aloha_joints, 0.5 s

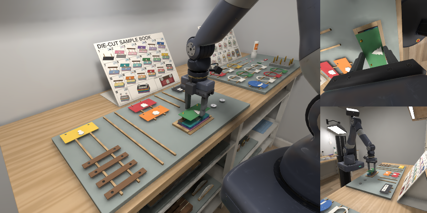R joints -10 36 103 0 41 79, 445 67 73, 1 0 -100, -93 -36 -1, 57. Torso joints 499. Base. Camera -64 402 428, 81 -31 -50, -37 -93 -2
[-0.173, 0.621, 1.793, -0.002, 0.721, 1.377, 0.52, 0.499, 0.000, 0.000, 0.000]

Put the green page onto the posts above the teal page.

[-0.174, 0.674, 1.798, -0.003, 0.665, 1.379, 0.61, 0.499, 0.000, 0.000, 0.000]
